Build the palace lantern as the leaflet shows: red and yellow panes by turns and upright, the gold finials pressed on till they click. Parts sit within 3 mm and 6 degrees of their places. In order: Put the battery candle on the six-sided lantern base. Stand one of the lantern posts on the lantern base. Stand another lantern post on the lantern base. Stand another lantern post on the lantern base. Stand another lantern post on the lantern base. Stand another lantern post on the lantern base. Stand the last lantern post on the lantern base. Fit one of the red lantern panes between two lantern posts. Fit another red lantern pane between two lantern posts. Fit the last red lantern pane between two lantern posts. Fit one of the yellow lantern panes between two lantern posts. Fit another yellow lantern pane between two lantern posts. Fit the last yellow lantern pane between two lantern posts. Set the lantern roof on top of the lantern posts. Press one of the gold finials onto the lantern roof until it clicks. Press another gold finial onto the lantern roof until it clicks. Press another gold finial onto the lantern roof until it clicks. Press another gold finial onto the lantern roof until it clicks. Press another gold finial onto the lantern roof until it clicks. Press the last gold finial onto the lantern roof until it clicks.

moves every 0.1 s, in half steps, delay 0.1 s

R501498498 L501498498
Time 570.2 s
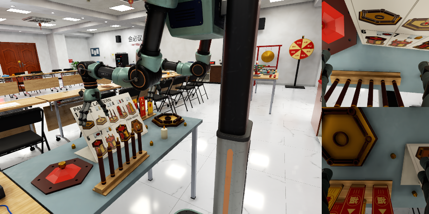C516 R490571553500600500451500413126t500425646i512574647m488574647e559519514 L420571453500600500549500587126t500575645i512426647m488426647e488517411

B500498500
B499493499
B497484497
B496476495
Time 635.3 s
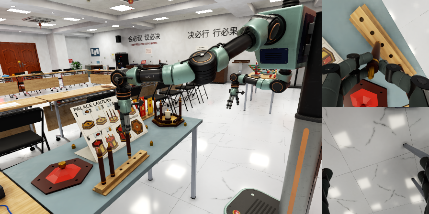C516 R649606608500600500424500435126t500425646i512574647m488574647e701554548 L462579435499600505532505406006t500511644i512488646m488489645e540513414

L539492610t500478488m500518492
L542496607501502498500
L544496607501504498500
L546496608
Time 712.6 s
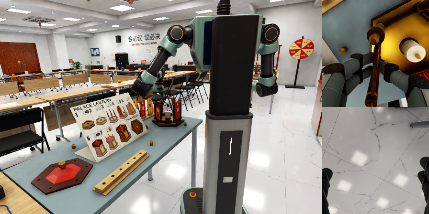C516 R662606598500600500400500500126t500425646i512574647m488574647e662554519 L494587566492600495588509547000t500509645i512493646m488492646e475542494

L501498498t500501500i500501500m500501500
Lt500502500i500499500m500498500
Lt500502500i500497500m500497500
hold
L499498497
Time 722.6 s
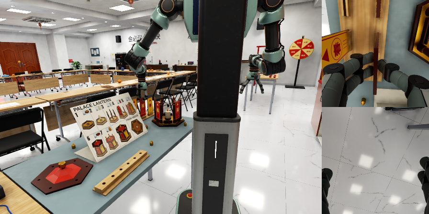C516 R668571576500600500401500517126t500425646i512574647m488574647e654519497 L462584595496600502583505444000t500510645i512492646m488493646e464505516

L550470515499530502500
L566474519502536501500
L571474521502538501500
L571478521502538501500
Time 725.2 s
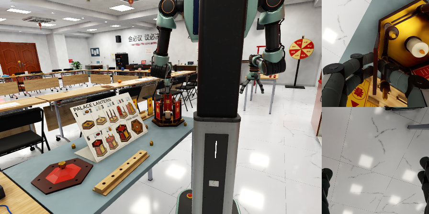C516 R668571576500600500401500517126t500425646i512574647m488574647e654519497 L513580600500599510495510401000t500510645i512492646m488493646e499521516

L499498491497502501500
L498500482496502500500
L500500478496502500500
L500500478496504500500
L499504485
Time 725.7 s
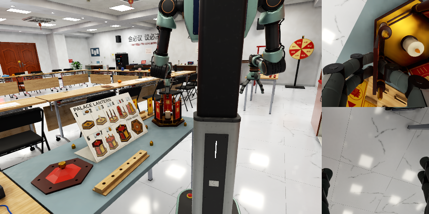C516 R668571576500600500401500517126t500425646i512574647m488574647e654519497 L513580598500600508494508400000t500510645i512492646m488493646e499521514

L498506493
L499506497
hold
hold
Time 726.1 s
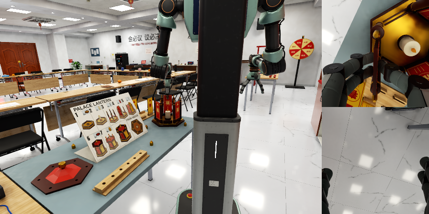C516 R668571576500600500401500517126t500425646i512574647m488574647e654519497 L513581596500600506493506400000t500510645i512492646m488493646e499521514

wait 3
L499500497
L501504498
L501510498i500511495
L501514498
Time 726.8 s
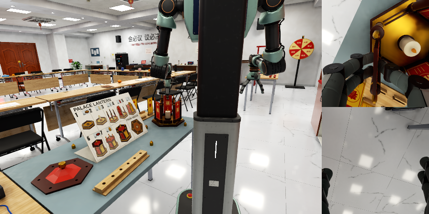C516 R668571576500600500401500517126t500425646i512574647m488574647e654519497 L513582596500600506493506400000t500510645i512492646m488493646e499521513

L499520497
L499522497
L499516497
hold
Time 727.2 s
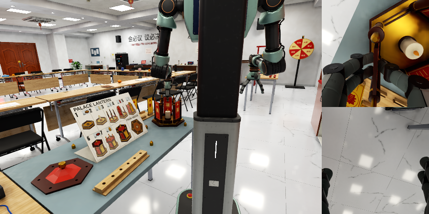C516 R668571576500600500401500517126t500425646i512574647m488574647e654519497 L513586596500600506493506400000t500510645i512493646m488493646e500522513

hold
hold
hold
L501498498t500491496i500507497m500507497
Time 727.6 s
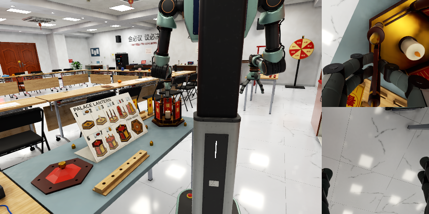C516 R668571576500600500401500517126t500425646i512574647m488574647e654519497 L513587596500600506493506400000t500510645i512493646m488493646e500522513

L501496498t500498499i500502499m500502499
Lt500501500i500499500m500499500
Lt500502500i500498500m500498500
Lt500502500i500497500m500497500
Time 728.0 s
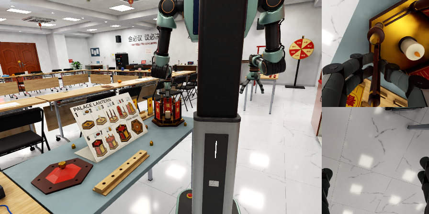C516 R668571576500600500401500517126t500425646i512574647m488574647e654519497 L513586596500600506493506400001t500511645i512492646m488492647e500522513

hold
Lt500501500
Li500499500m500498500
L498494499t500503500i500496500m500495500
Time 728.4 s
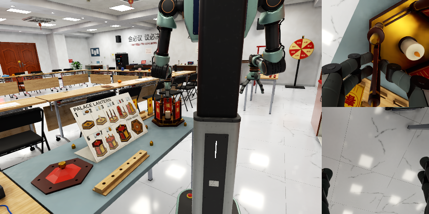C516 R668571576500600500401500517126t500425646i512574647m488574647e654519497 L513586596500600506493506400007t500513646i512489646m488490647e500522513

L498474499t500509500i500490500m500490500
L500450500
L498442499500498500500
L495448502498494499500
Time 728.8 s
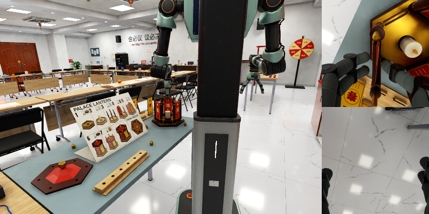C516 R668571576500600500401500517126t500425646i512574647m488574647e654519497 L513582596500600506493506400021t500520646i512482646m488482647e499521513

L487458516498484499500
L478470530498474499500
L468480539500466500500
L463488539500462500500
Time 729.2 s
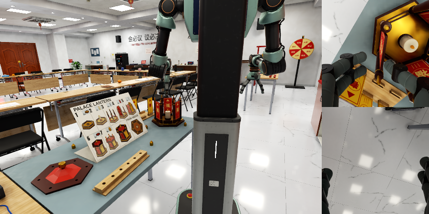C516 R668571575500600500401500517126t500425646i512574647m488574647e654519497 L511573598500600506500506400026t500522646i512479646m488479647e496520518

L458494537500460500500
L453498533500458500500
L449504525500458500500
L446510522500458500500
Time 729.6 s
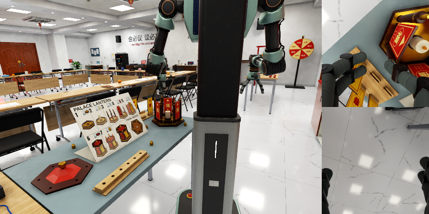C516 R668571576500600500401500517126t500425646i512574647m488574647e654519497 L502572607498600505531505405026t500522646i512479646m488479647e491517525

L444514521500460500500
L443514519500460500500
L444514517500460500500
L445516515500458500500
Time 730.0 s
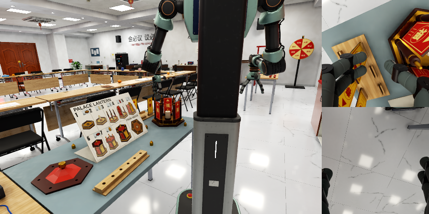C516 R668571576500600500401500517126t500425646i512574647m488574647e654519497 L491575612497600503557504418026t500522646i512479646m488479647e485514530

L446514513500460500500
L448514512500462500500
L458510509502468501500
L470506505502478501500
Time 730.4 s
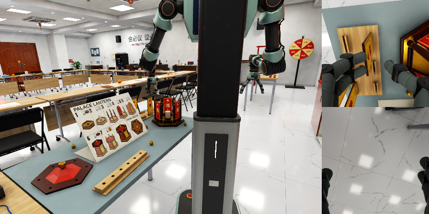C516 R668571576500600500401500517126t500425646i512574647m488574647e654519497 L479578615497600502578504437026t500522646i512479646m488479647e481510534

L485502501502488501500
hold
hold
hold
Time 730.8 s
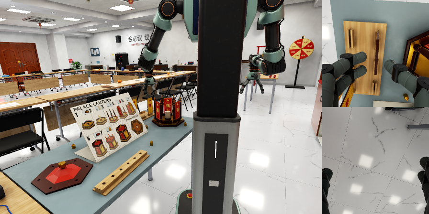C516 R668571576500600500401500517126t500425646i512574647m488574647e654519497 L475579616496600502584504446026t500522646i512479646m488479647e480509535

hold
hold
L503498499
hold
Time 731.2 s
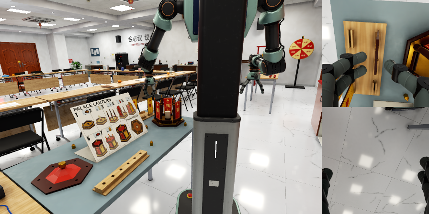C516 R668571576500600500401500517126t500425646i512574647m488574647e654519497 L475579616496600503584505446026t500522646i512479646m488479647e480509535

hold
hold
L501524498t500495500i500505500m500505500
L499548497
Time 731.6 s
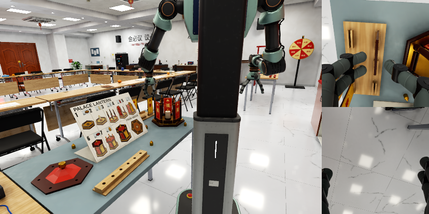C516 R668571576500600500401500517126t500425646i512574647m488574647e654519497 L475579616496600503584505446026t500522646i512479646m488479647e480509535

L500554496t500495500m500505500
L499542497t500498500i500501500m500501500
L501522498t500494498i500504499m500505499
L501506498500500500500t500497499i500502499m500502499
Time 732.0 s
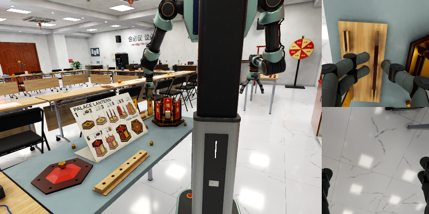C516 R668571576500600500401500517126t500425646i512574647m488574647e654519497 L475588616496600502584504446016t500517646i512483646m488484647e484510537

Lt500493497i500506498m500506498
Lt500502501i500500501m500499501
Lt500499501i500502501m500502501
L499500497t500499502i500502501m500503501
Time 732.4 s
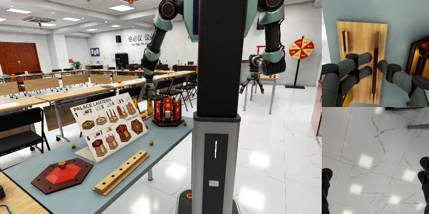C516 R668571576500600500401500517126t500425646i512574647m488574647e654519497 L475590616496600502584504446007t500512644i512487645m488488646e484510538

L499502497t500497501i500504500m500505500
Lt500496500i500505500m500505500
Lt500495500i500504500m500505500
Lt500499500i500505500m500501500
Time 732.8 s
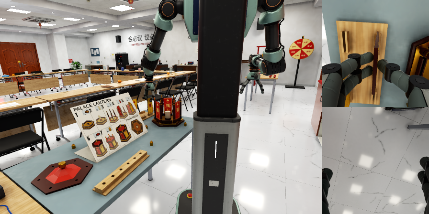C516 R668571576500600500401500517126t500425646i512574647m488574647e654519497 L475591616496600502584504446004t500511646i512490646m488491647e485510538

L501494498t500497499i500502499m500503499
L501480498t500492496i500505497m500507497
L503462499t500486493i500508496m500511495
L510456497500498500500t500486493i500510496m500511495
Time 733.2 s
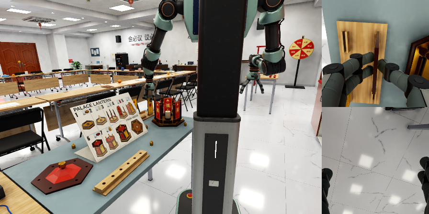C516 R668571576500600500401500517126t500425646i512574647m488574647e654519497 L475589616496600502584504446002t500510646i512491647m488492647e484510537

L522462498500492500500t500486493i500510496m500511495
L552470494499480502500
L584472494499470502500
L606476492502462501500
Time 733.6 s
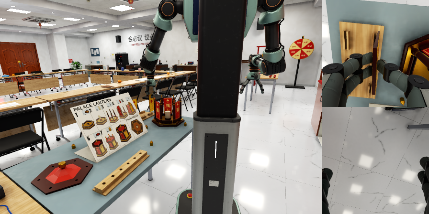C516 R668571576500600500401500517126t500425646i512574647m488574647e654519497 L480582616496600502587505451000t500509645i512492646m488492647e484511535

L611478492502460501500
L608480488503458499500
L606482488503460497500
L603482482503460497500
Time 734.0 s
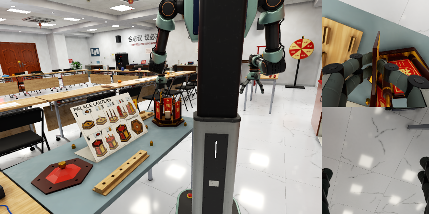C516 R668571576500600500401500517126t500425646i512574647m488574647e654519497 L502578614495600502597505477000t500509645i512492646m488492647e497516534

L602482480503458497500
L597482471503458499500
L587486459501460498500
L574488437496460499500
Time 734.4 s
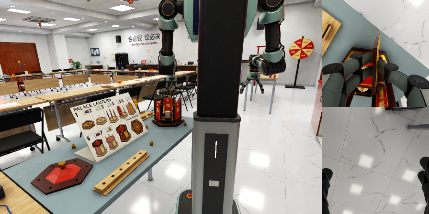C516 R668571576500600500401500517126t500425646i512574647m488574647e654519497 L523574611496600503600504506000t500509645i512492646m488492647e512519530

L557494419493462502500
L537508411492462503500
L515520418494466504500
L499530437495476507500
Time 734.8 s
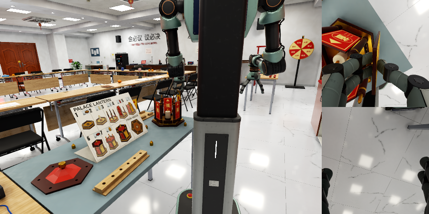C516 R668571576500600500401500517126t500425646i512574647m488574647e654519497 L536574596495600499594505533000t500509645i512492646m488492647e525522519

L490532460498484506500
L490522481499492504500
hold
hold
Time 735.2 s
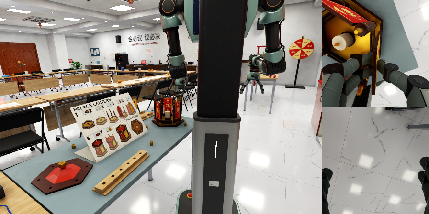C516 R668571576500600500401500517126t500425646i512574647m488574647e654519497 L535579587492600496589509546000t500509645i512492646m488492647e526522511

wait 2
L499498497
hold
L496500499
hold
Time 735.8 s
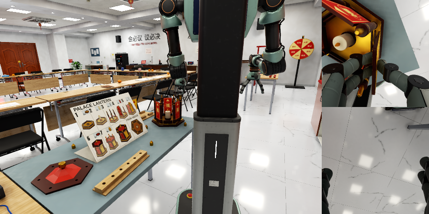C516 R668571576500600500401500517126t500425646i512574647m488574647e654519497 L535579587491600495589510545000t500509645i512492646m488492647e526522511

hold
hold
L490498492
L481498488499502497500
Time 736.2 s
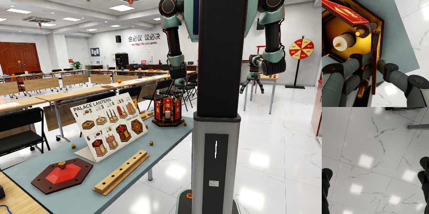C516 R668571576500600500401500517126t500425646i512574647m488574647e654519497 L534580587491600495589510545000t500509645i512492646m488492647e526522511

L476500484500504496500
L477502487
L487504490501502498500
L493506497
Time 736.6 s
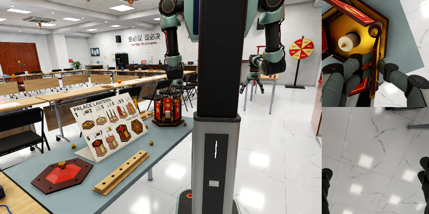C516 R668571576500600500401500517126t500425646i512574647m488574647e654519497 L530580584493600495590508544000t500509645i512492646m488492647e521523508

L498506499
L500502500
hold
hold
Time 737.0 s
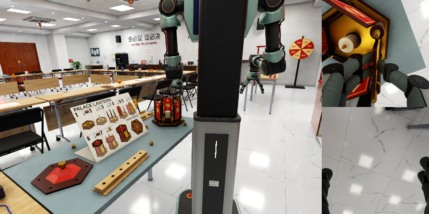C516 R668571576500600500401500517126t500425646i512574647m488574647e654519497 L530581584493600495590508543000t500509645i512492646m488492647e520523508

hold
L499500497
L501502498
L501506498
L499510497
L499514497
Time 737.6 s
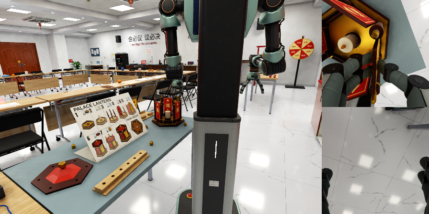C516 R668571576500600500401500517126t500425646i512574647m488574647e654519497 L530582584493600495590508543000t500509645i512492646m488492647e520523508

L499520497
L499524497
L499516497
hold
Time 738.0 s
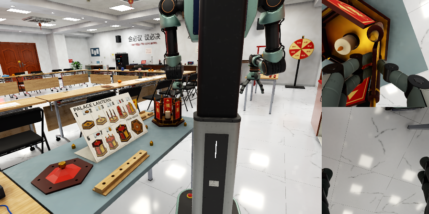C516 R668571576500600500401500517126t500425646i512574647m488574647e654519497 L530586584493600495590508543000t500509645i512492646m488492647e520523508

hold
L498498499t500491496i500508497m500509496
Lt500497499i500503499m500503499
Lt500501500i500499500m500499500
Lt500502500i500498500m500498500
Lt500502500i500497500m500497500
hold
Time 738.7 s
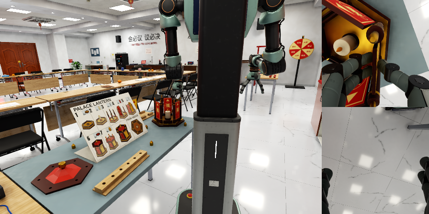C516 R668571576500600500401500517126t500425646i512574647m488574647e654519497 L530587584493600495590508543003t500511645i512491647m488491647e520523508

hold
Lt500501500m500498500
hold
Lt500501500i500499500
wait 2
L499474497t500508500i500492500m500492500
L499450497t500509500i500491500m500491500
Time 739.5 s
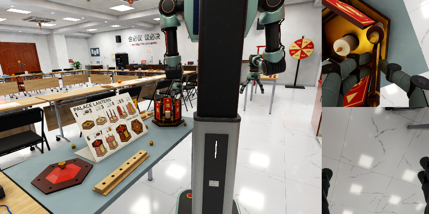C516 R668571576500600500401500517126t500425646i512574647m488574647e654519497 L530587584493600495590508543009t500513646i512487647m488487647e520523508

L498440499
L494446500500502500500
L476458506498510499500m500499500
L453466512498520499500
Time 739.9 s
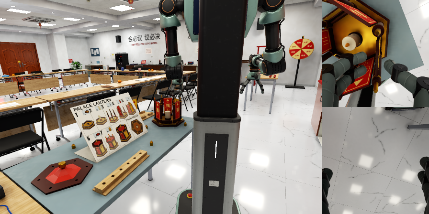C516 R668571576500600500401500517126t500425646i512574647m488574647e654519497 L529575584494600496590508542026t500522646i512479647m488479647e520523508

L426474520498528499500
L404476527500534500500
L396480530497538501500
L393482533497540501500
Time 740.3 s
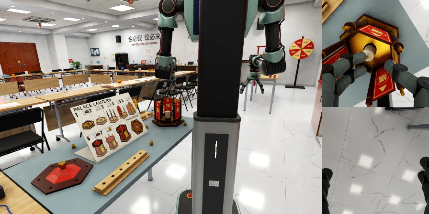C516 R668571576500600500401500517126t500425646i512574647m488574647e654519497 L514570589493600496597508523026t500522646i512479647m488479647e505523513

L392488535498540499500
L394494534498538499500
L395506532498536499500
L393516531498536499500
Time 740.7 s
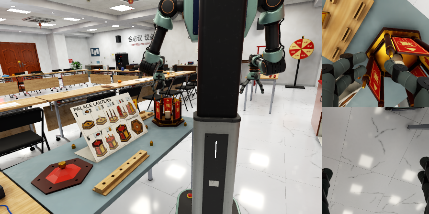C516 R668571576500600500401500517126t500425646i512574647m488574647e654519497 L492569596492600496600508495026t500522646i512479647m488479647e484516519

L394522530501534498500
L393522527501534496500
L392522524501534496500
L391522522501534496500
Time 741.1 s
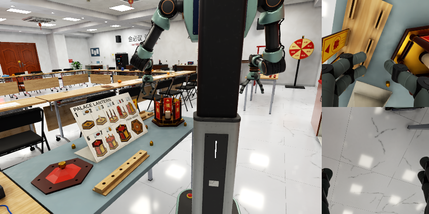C516 R668571576500600500401500517126t500425646i512574647m488574647e654519497 L470574602493600498595506471026t500522646i512479647m488479647e471508524

L394520519503532497500
L400518515506530496500
L420514507505524498500
L443510503504518500500
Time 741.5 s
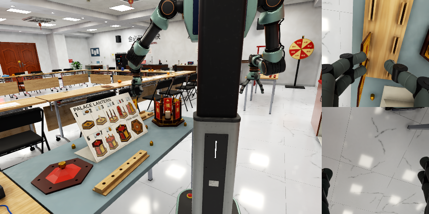C516 R668571576500600500401500517126t500425646i512574647m488574647e654519497 L448578606496600501587504451026t500522646i512479647m488479647e464501529

L472506500
L492500499
hold
L503496497500500500500
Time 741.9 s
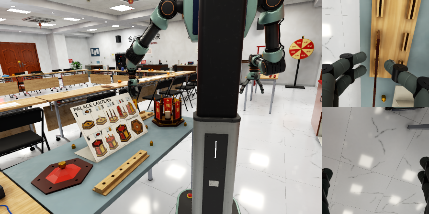C516 R668571576500600500401500517126t500425646i512574647m488574647e654519497 L442580607496600502584504446026t500522646i512479647m488479647e463499531

hold
L501502498t500496500i500504500m500505500
L503524499t500495500i500505500m500506500
L504546500t500495500i500505500m500506500
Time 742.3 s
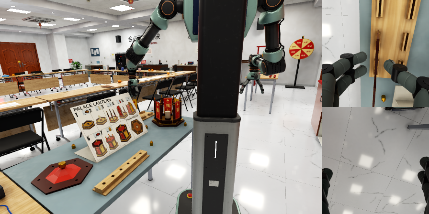C516 R668571576500600500401500517126t500425646i512574647m488574647e654519497 L442580607496600502584504446023t500520646i512480647m488481647e463499531

L505552498t500499500i500501500m500501500
L503542499t500495499i500503499m500504499
L501520498t500498500i500502500m500501500
L501506496t500495498i500504499m500505498
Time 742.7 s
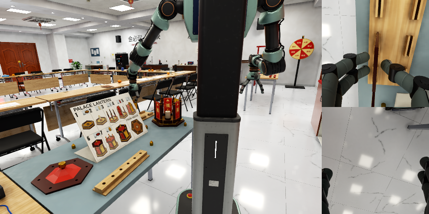C516 R668571576500600500401500517126t500425646i512574647m488574647e654519497 L443589607497600502584504446016t500517645i512483646m488485647e468502535

Lt500501500i500501500m500499500
Lm500499500
L501496498t500502501
hold
L502496501
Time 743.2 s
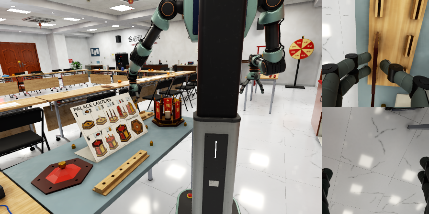C516 R668571576500600500401500517126t500425646i512574647m488574647e654519497 L443590607497600502584504446012t500515645i512486646m488486646e469502535

hold
L501496498
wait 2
L501498498t500495500i500504500m500504500
L501500498
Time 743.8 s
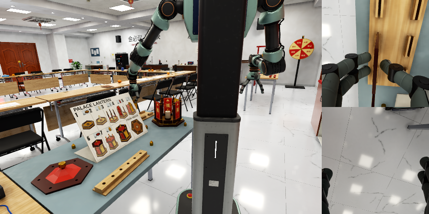C516 R668571576500600500401500517126t500425646i512574647m488574647e654519497 L443590607497600502584504446013t500516645i512486646m488486646e469502535

Lt500495500m500504500
Lt500495500i500504500m500505500
Lt500495500i500504500
L501494496t500501500m500502500
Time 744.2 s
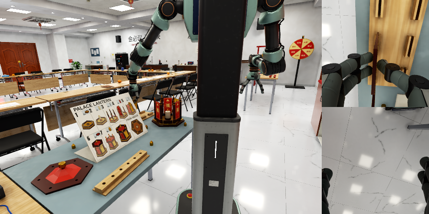C516 R668571576500600500401500517126t500425646i512574647m488574647e654519497 L443590607497600502584504446004t500510645i512490646m488490647e469502536

L501480496t500497498i500502499m500502499
L501464496t500491496i500505498m500506497
L506458496t500485493i500508496m500510495
L516466493499502502500
